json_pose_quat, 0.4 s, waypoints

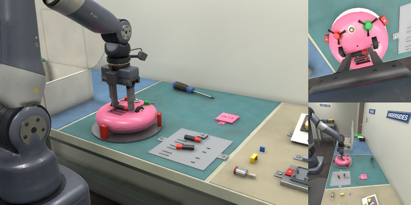R 403 -5 81, 0 0 -100, 1 -100 0, 55. Base. Camera -317 -677 464, 74 57 -36, 59 -80 -5
{"arm": {"position": [0.403, -0.005, 0.081], "rotation": [0.000, 1.000, 0.007, 0.002], "gripper": 0.055}, "base": [0.000, 0.000, 0.000]}

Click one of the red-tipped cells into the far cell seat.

{"arm": {"position": [0.402, -0.006, 0.090], "rotation": [-0.004, 1.000, 0.002, 0.004]}}
